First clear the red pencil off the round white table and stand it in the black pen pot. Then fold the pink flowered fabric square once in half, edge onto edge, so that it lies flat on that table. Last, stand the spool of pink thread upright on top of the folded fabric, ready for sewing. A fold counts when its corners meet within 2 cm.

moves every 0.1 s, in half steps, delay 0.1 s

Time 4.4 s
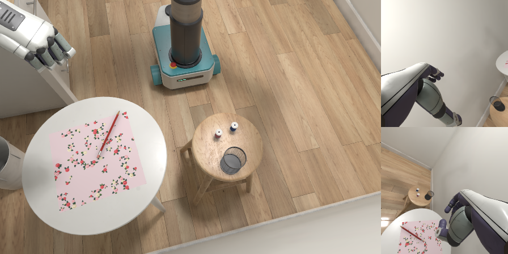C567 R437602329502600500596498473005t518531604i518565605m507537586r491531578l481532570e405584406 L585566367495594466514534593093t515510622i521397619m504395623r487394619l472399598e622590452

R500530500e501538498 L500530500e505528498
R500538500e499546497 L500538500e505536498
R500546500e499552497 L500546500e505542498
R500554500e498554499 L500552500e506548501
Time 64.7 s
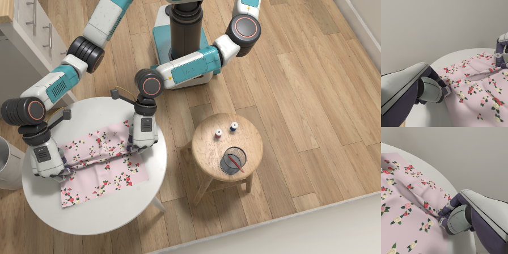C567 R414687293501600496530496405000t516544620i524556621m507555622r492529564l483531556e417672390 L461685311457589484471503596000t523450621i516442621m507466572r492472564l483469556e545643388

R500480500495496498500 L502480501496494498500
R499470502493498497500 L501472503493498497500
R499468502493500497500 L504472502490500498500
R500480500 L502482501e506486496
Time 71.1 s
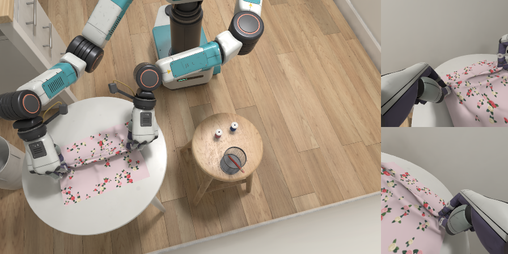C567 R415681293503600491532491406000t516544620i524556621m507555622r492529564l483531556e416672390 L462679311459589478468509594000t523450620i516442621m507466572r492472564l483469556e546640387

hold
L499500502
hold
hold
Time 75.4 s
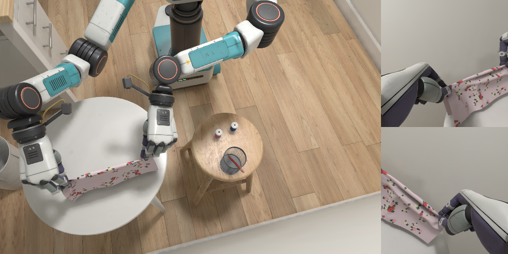C567 R428656278509596474530472409000t516544620i524556621m507555622r492529564l483531556e424662379 L478656298466584457470534589000t523450621i516442621m507466572r492472564l483469556e557629386

hold
R502498501 L504498502
hold
hold
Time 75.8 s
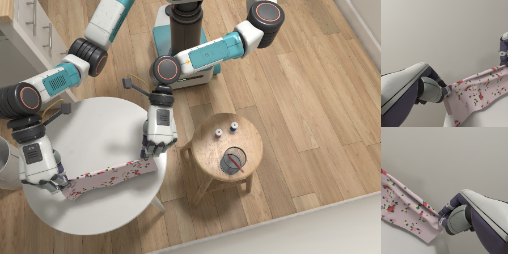C567 R428656279509596474530472409000t516544620i524556621m507555622r492529564l483531556e424662379 L478656298466584457470534589000t523450621i516442621m507466572r492472564l483469556e557629385

hold
hold
hold
hold
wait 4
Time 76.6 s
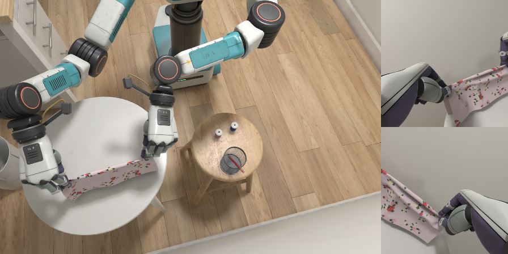C567 R428656278509596474530472409000t516544620i524556621m507555622r492529564l483531556e424662379 L478656298466584457470534589000t523450621i516442621m507466572r492472564l483469556e557629385

L499498502
L499498502
hold
hold
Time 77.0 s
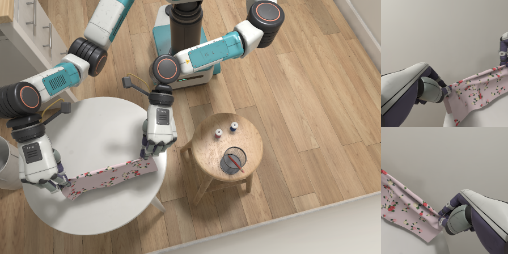C567 R428656279509596474530472409000t516544620i524556621m507555622r492529564l483531556e424662379 L478656298466584457470534589000t523450621i516442621m507466572r492472564l483469556e557629386

hold
hold
hold
L502498501
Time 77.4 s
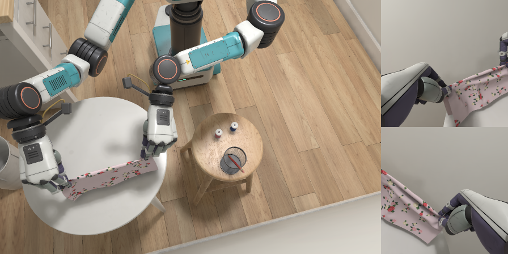C567 R428656279509596474530472409000t516544620i524556621m507555622r492529564l483531556e424662379 L478657298466584457470534589000t523450621i516442621m507466572r492472564l483469556e557629385

R499498502 L500498500
hold
hold
hold
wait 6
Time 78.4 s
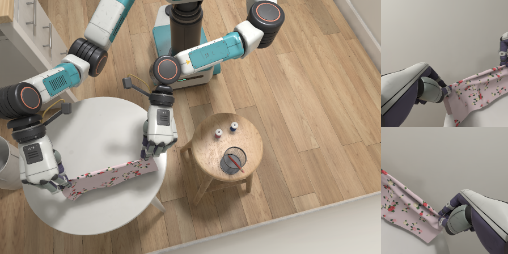C567 R428656279509596474530472409000t516544620i524556621m507555622r492529564l483531556e424662379 L478656298466584457470534589000t523450621i516442621m507466572r492472564l483469556e557629385

hold
hold
hold
L499500502
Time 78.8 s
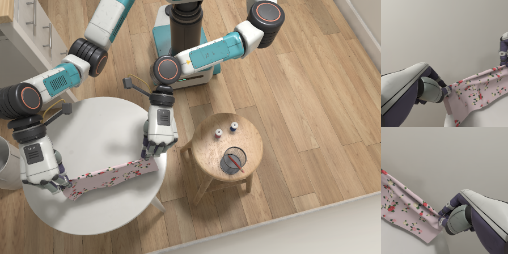C567 R429656279509596474531472409000t516544620i524556621m507555622r492529564l483531556e424662379 L478656298466584457470534589000t523450621i516442621m507466572r492472564l483469556e557629386

hold
hold
L500498500
hold
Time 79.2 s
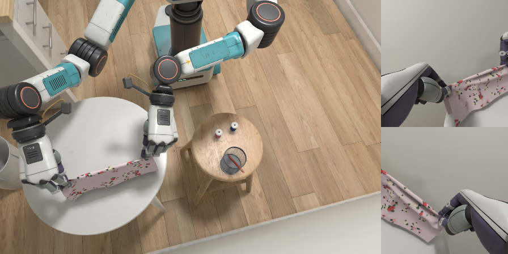C567 R428656279509596474530472409000t516544620i524556621m507555622r492529564l483531556e424662379 L478657298466584457470534589000t523450621i516442621m507466572r492472564l483469556e557629386

hold
R502498501
hold
hold
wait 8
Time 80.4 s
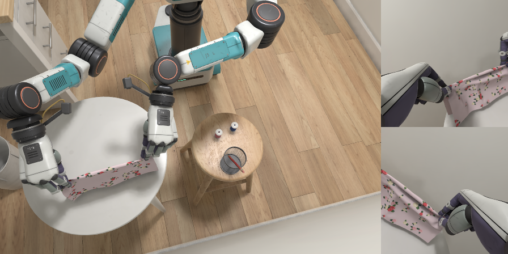C567 R428656279509596474530472409000t516544620i524556621m507555622r492529564l483531556e424662379 L478657298466584457470534589000t523450621i516442621m507466572r492472564l483469556e557629385

hold
hold
hold
R502498501
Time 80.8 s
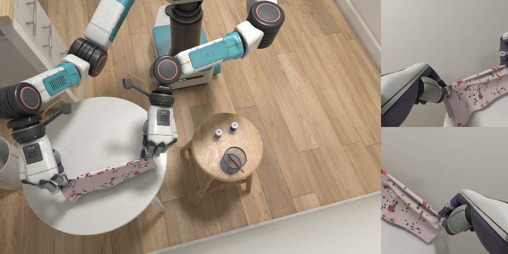C567 R428656279509596474530472409000t516544620i524556621m507555622r492529564l483531556e424662379 L478657298466584457470534589000t523450621i516442621m507466572r492472564l483469556e557629385

L502498501
L502498501
L502498501
hold
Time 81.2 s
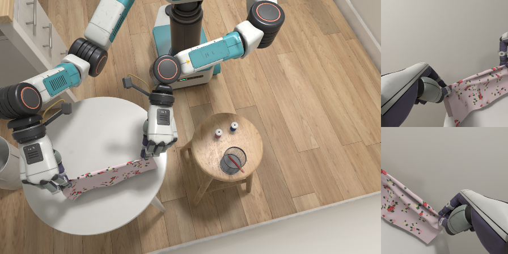C567 R428656279509596474530472409000t516544620i524556621m507555622r492529564l483531556e424662379 L478656298466584457470534589000t523450621i516442621m507466572r492472564l483469556e557629385

hold
hold
R497498503 L497498501
hold
hold
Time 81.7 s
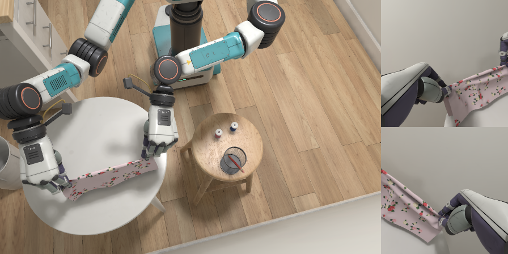C567 R428656278509596474530472409000t516544620i524556621m507555622r492529564l483531556e424662379 L478657298466584457470534589000t523450621i516442621m507466572r492472564l483469556e557629385

hold
hold
hold
hold
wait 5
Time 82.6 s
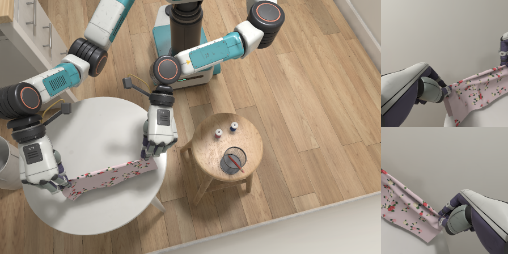C567 R428656279509596474530472409000t516544620i524556621m507555622r492529564l483531556e424662379 L478656298466584457470534589000t523450621i516442621m507466572r492472564l483469556e557629385

hold
hold
R500498500 L499500502
R497498501 L497500501
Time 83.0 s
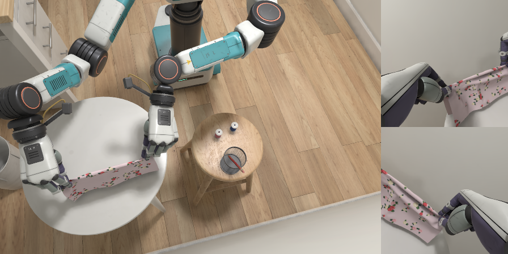C567 R428656278509596474530472409000t516544620i524556621m507555622r492529564l483531556e424662379 L479656298466584457470534589000t523450621i516442621m507466572r492472564l483469556e557629386

hold
hold
hold
hold
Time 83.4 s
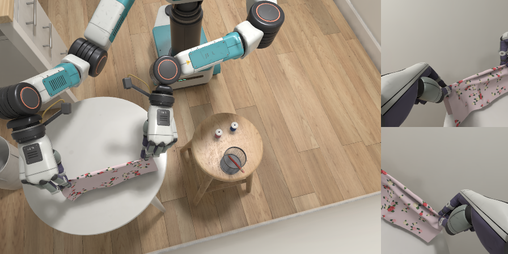C567 R428656279509596474530472409000t516544620i524556621m507555622r492529564l483531556e424662379 L478657298466584457470534589000t523450621i516442621m507466572r492472564l483469556e557629385

hold
hold
hold
Lm500501498
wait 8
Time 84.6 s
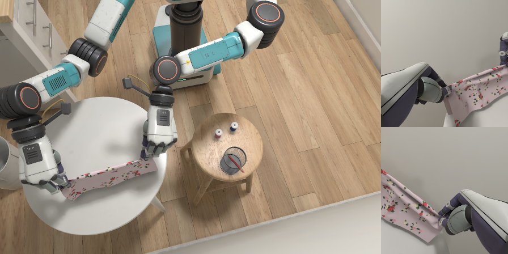C567 R428656278509596474530472409000t516544620i524556621m507555622r492529564l483531556e424662379 L478657297466584457470534589000t523450621i516442621m507466572r492472564l483469556e557629385

L501496503
hold
hold
R503498499
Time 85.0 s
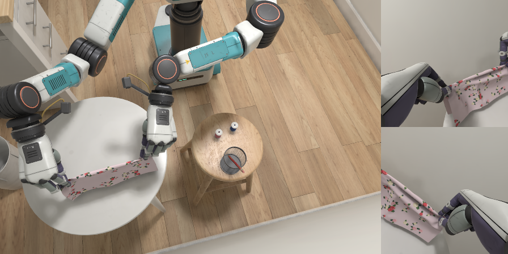C567 R428656279509596474530472409000t516544620i524556621m507555622r492529564l483531556e424662379 L478657298466584457470534589000t523450621i516442621m507466572r492472564l483469556e556629385

hold
hold
hold
R497498503
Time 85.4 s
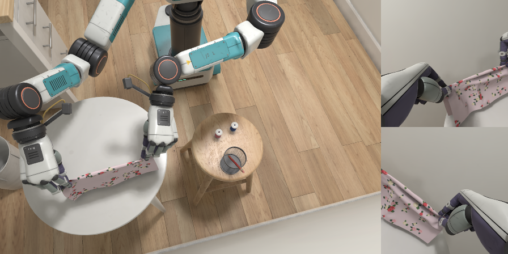C567 R428656278509596474530472409000t516544620i524556621m507555622r492529564l483531556e424662379 L478656297466584457470534589000t523450621i516442621m507466572r492472564l483469556e557629385

hold
hold
hold
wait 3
R498508504 L498512504
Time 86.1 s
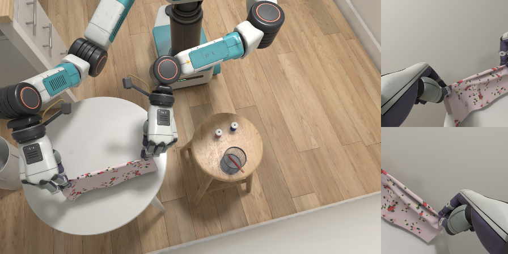C567 R428656279509596474530472409000t516544620i524556621m507555622r492529564l483531556e424662379 L478656298466584457470534589000t523450621i516442621m507466572r492472564l483469556e557629385

R499516506498500499500 L499526506
R498520510 L499532508
R495518515496500498500 L496526514
R491514529 L492520527e504506500
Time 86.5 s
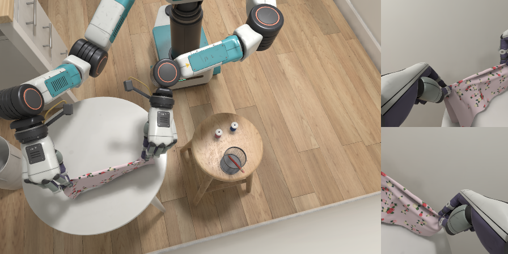C567 R428660279509596473530472409000t516544620i524556621m507555622r492529564l483531556e423665381 L478661298466584457470534589000t523450621i516442621m507466572r492472564l483469556e557632385

R486514540498500499500e489534530 L486514540
R482512551498500499500 L482508551
R478510558498500499500 L478506558
R477514562498500499500 L479510561
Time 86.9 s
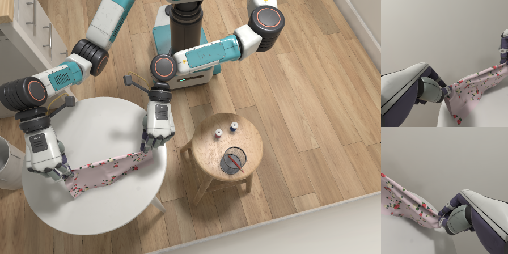C567 R425663288510595471530469410000t516544620i524556621m507555622r492529564l483531556e421672388 L475665307466583457470534589000t523450621i516442621m507466572r492472564l483469556e559634386

R480520563498498499500 L480514563e500506500
R482528560498498499500 L482524560e500508500
R483530552498500499500 L483526552e496512500
R492520532 L491518531
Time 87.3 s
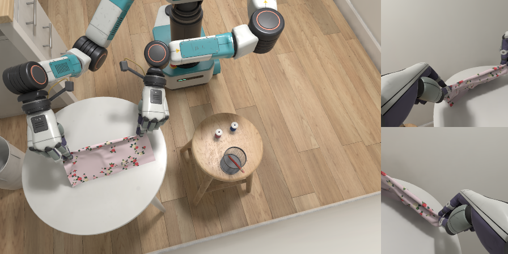C567 R421667301510594469530467411000t516544620i524556621m507555622r492529564l483531556e416681399 L471668320466583456470534589000t523450621i516442621m507466572r492472564l483469556e559636386

L497504512
R500498500
hold
hold
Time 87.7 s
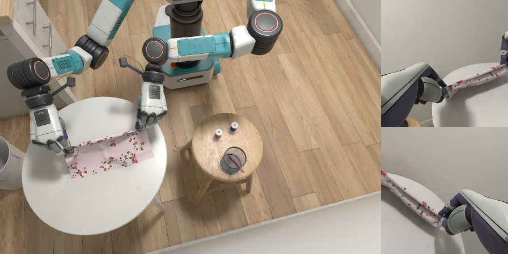C567 R419670305511594468530467411000t516544620i524556621m507555622r492529564l483531556e415684403 L470671324466584457470534589000t523450621i516442621m507466572r492472564l483469556e559637386

hold
hold
L500496500
hold
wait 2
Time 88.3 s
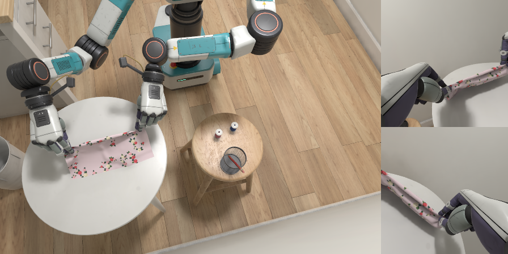C567 R419670305511594469530467411000t516544620i524556621m507555622r492529564l483531556e415684403 L470671324466584457470534589000t523450621i516442621m507466572r492472564l483469556e559637386

hold
hold
hold
hold
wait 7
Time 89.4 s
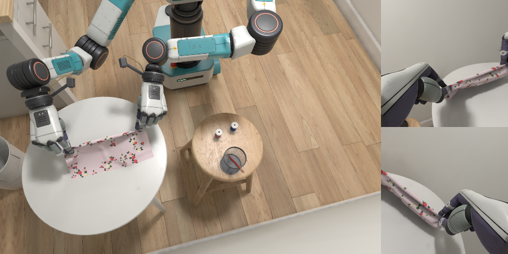C567 R419670305510594469530467410000t516544620i524556621m507555622r492529564l483531556e415684403 L469671324466584457470534589000t523450621i516442621m507466572r492472564l483469556e559637386

hold
L502500501
R503498499 L502498501
hold
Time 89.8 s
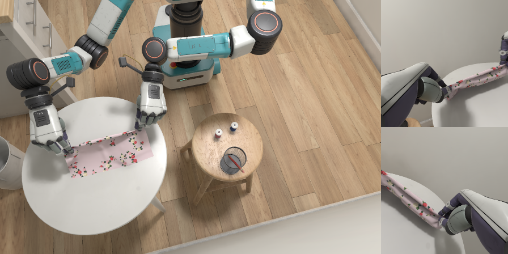C567 R419670305511594469530467411000t516544620i524556621m507555622r492529564l483531556e415684403 L469671324466584457470534589000t523450621i516442621m507466572r492472564l483469556e559637386

hold
hold
hold
hold
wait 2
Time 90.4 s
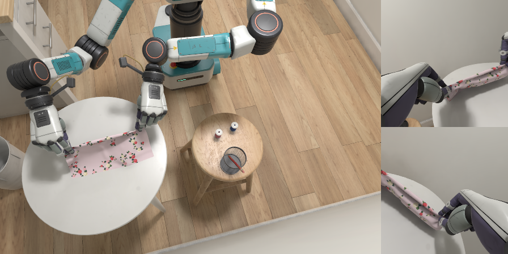C567 R420670304511594469530467411000t516544620i524556621m507555622r492529564l483531556e415683402 L470670324466584457470534589000t523450621i516442621m507466572r492472564l483469556e559637386

hold
L499500502
hold
hold
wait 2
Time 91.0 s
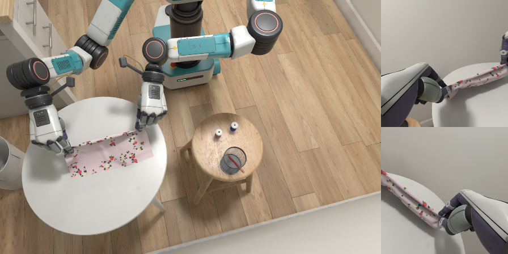C567 R419670305511594468530467411000t516544620i524556621m507555622r492529564l483531556e415684403 L470671324466584457470534589000t523450621i516442621m507466572r492472564l483469556e559637386

hold
hold
hold
hold
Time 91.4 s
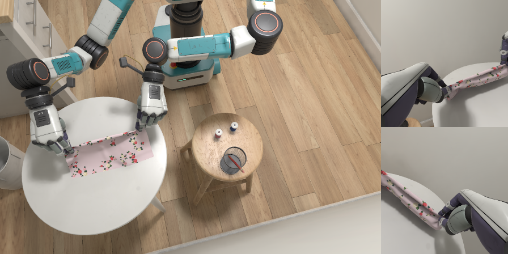C567 R420670305511594469530467411000t516544620i524556621m507555622r492529564l483531556e415684403 L470671324466584457470534589000t523450621i516442621m507466572r492472564l483469556e559637386

hold
hold
hold
hold
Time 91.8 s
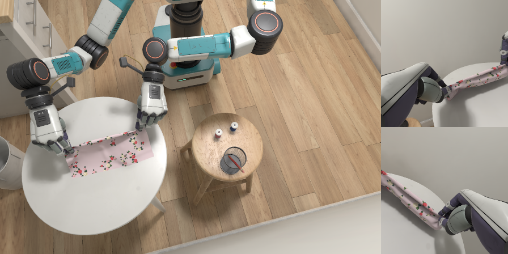C567 R420670305511594469530467411000t516544620i524556621m507555622r492529564l483531556e415684403 L470671324466584457470534589000t523450621i516442621m507466572r492472564l483469556e559637386

hold
hold
R500498500
hold
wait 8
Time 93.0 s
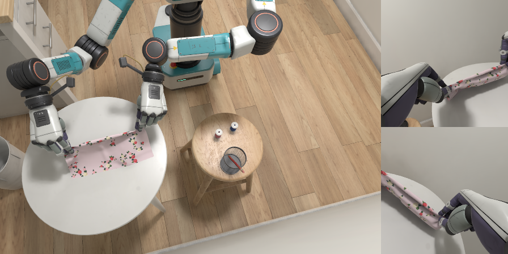C567 R419670305511594469530467411000t516544620i524556621m507555622r492529564l483531556e415683402 L469671324466584457470534589000t523450621i516442621m507466572r492472564l483469556e559637386

hold
hold
hold
R500500500 L502498501
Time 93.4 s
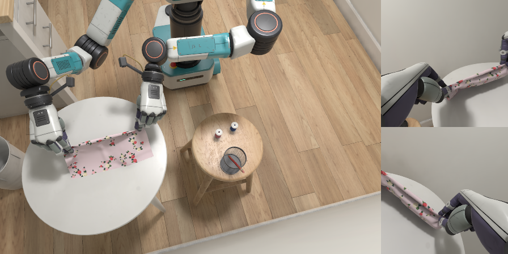C567 R419670305510594468530467410000t516544620i524556621m507555622r492529564l483531556e415683403 L469671324466584457471534589000t523450621i516442621m507466572r492472564l483469556e559637386

R503500499 L503498499
hold
hold
hold
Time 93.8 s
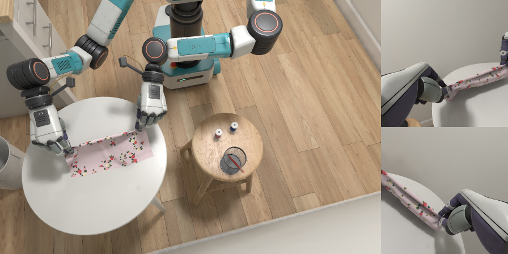C567 R419670305511594469530467411000t516544620i524556621m507555622r492529564l483531556e415684403 L470671324466584457470534589000t523450621i516442621m507466572r492472564l483469556e559637386

hold
hold
hold
hold
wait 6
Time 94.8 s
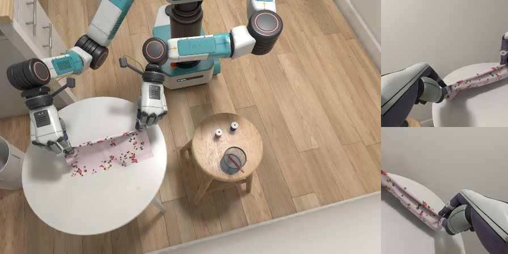C567 R420670304511594469530467411000t516544620i524556621m507555622r492529564l483531556e415684402 L470671324466584457470534589000t523450621i516442621m507466572r492472564l483469556e559637386

hold
hold
hold
hold
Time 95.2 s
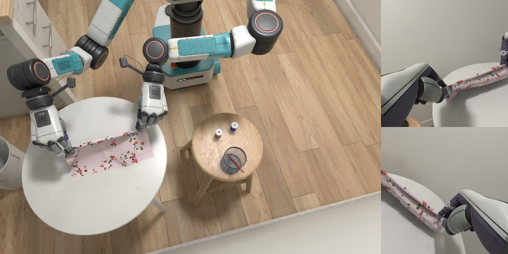C567 R420670304511594469530467411000t516544620i524556621m507555622r492529564l483531556e416684402 L470671324466584457470534589000t523450621i516442621m507466572r492472564l483469556e559637386

hold
L497498503
hold
R499498502
hold
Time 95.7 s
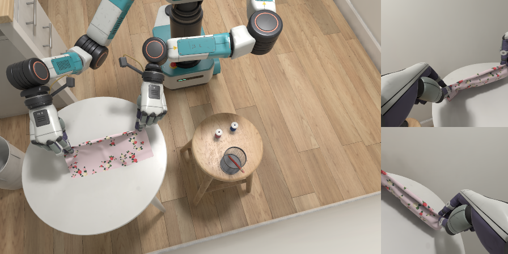C567 R419670305511594468530467411000t516544620i524556621m507555622r492529564l483531556e415684403 L469670324466584457470534589000t523450621i516442621m507466572r492472564l483469556e559637386

hold
hold
hold
hold
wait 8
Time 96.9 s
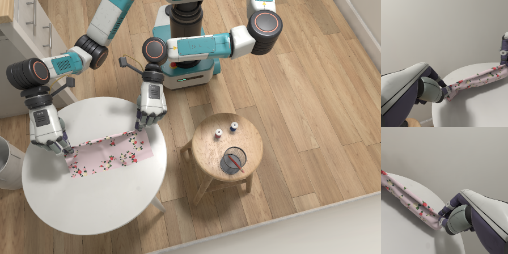C567 R419670305511594469530467410000t516544620i524556621m507555622r492529564l483531556e415684403 L469671324466584457470534589000t523450621i516442621m507466572r492472564l483469556e559637386

hold
hold
R502498501 L501498503
hold
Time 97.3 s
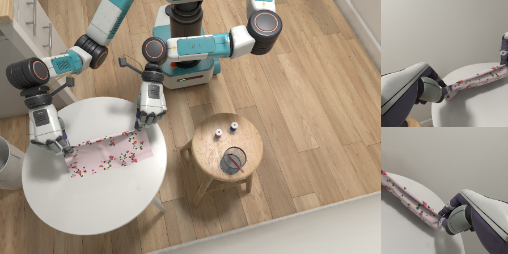C567 R419670305510594468530467410000t516544620i524556621m507555622r492529564l483531556e415684403 L469670324466584457471534589000t523450621i516442621m507466572r492472564l483469556e559637386

R503500499
hold
R502498501
hold
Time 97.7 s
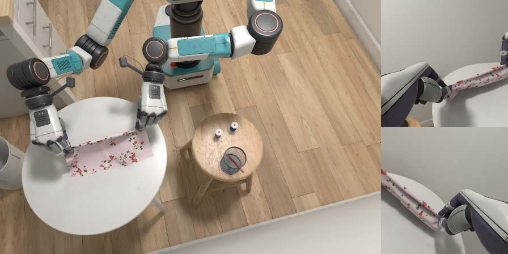C567 R419670305511594469530467411000t516544620i524556621m507555622r492529564l483531556e415684403 L470671324466584457470534589000t523450621i516442621m507466572r492472564l483469556e559637386

hold
hold
R497498503
hold
hold
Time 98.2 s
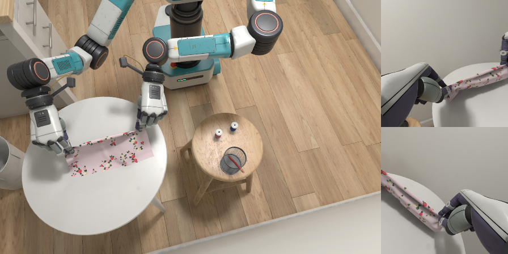C567 R419670305511594469530467411000t516544620i524556621m507555622r492529564l483531556e415684403 L470671324466584457470534589000t523450621i516442621m507466572r492472564l483469556e559637386

hold
hold
R500498500
hold
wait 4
